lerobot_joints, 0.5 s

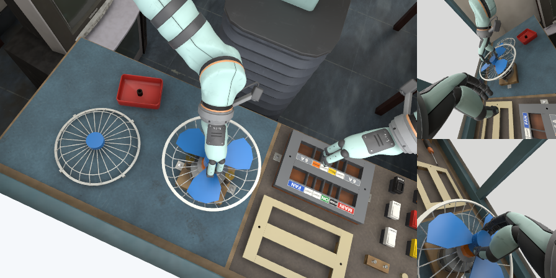R joints 97 36 -106 99 62 -54 103, 513 -17 170, 0 1 -100, 94 34 1, 30, tips 14 18 104, 20 60 105, 5 61 105. L joints 84 83 -89 122 99 -40 15, 435 203 251, 0 0 -100, -61 79 0, 22, tips 12 -22 105, 20 -57 106, 5 -57 105. Torso joints 297. Base. Camera 714 -15 756, -38 -5 -93, -38 92 11
{"right_j1.pos": 96.8, "right_j2.pos": 36.5, "right_j3.pos": -106.3, "right_j4.pos": 98.7, "right_j5.pos": 62.1, "right_j6.pos": -53.9, "right_j7.pos": 102.9, "right_grip.pos": 37, "right_thumb_x.pos": 13.6, "right_thumb_y.pos": 18.2, "right_thumb_z.pos": 104.2, "right_index_x.pos": 19.7, "right_index_y.pos": 60.4, "right_index_z.pos": 104.8, "right_middle_x.pos": 4.5, "right_middle_y.pos": 60.8, "right_middle_z.pos": 104.6, "left_j1.pos": 83.7, "left_j2.pos": 83.3, "left_j3.pos": -88.7, "left_j4.pos": 121.5, "left_j5.pos": 99.1, "left_j6.pos": -39.5, "left_j7.pos": 15.0, "left_grip.pos": 27, "left_thumb_x.pos": 12.4, "left_thumb_y.pos": -22.3, "left_thumb_z.pos": 104.6, "left_index_x.pos": 20.1, "left_index_y.pos": -56.8, "left_index_z.pos": 105.7, "left_middle_x.pos": 5.0, "left_middle_y.pos": -57.2, "left_middle_z.pos": 105.4, "t1.pos": 296.8, "forward.pos": 0.0, "left.pos": 0.0, "turn_left.pos": 0.0}

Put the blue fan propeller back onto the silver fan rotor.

{"right_j1.pos": 97.7, "right_j2.pos": 37.2, "right_j3.pos": -106.2, "right_j4.pos": 99.9, "right_j5.pos": 63.4, "right_j6.pos": -54.6, "right_j7.pos": 102.7, "right_grip.pos": 19, "right_thumb_x.pos": 15.8, "right_thumb_y.pos": 51.3, "right_thumb_z.pos": 91.2, "right_index_x.pos": 18.0, "right_index_y.pos": 43.9, "right_index_z.pos": 100.4, "right_middle_x.pos": 4.5, "right_middle_y.pos": 44.5, "right_middle_z.pos": 99.2, "left_j1.pos": 83.8, "left_j2.pos": 83.7, "left_j3.pos": -88.7, "left_j4.pos": 122.2, "left_j5.pos": 98.6, "left_j6.pos": -39.5, "left_j7.pos": 15.5, "left_grip.pos": 27, "left_thumb_x.pos": 12.4, "left_thumb_y.pos": -22.2, "left_thumb_z.pos": 104.7, "left_index_x.pos": 20.1, "left_index_y.pos": -56.7, "left_index_z.pos": 105.7, "left_middle_x.pos": 5.1, "left_middle_y.pos": -57.1, "left_middle_z.pos": 105.4, "t1.pos": 297.2, "forward.pos": -0.1, "left.pos": 0.0, "turn_left.pos": 0.0}
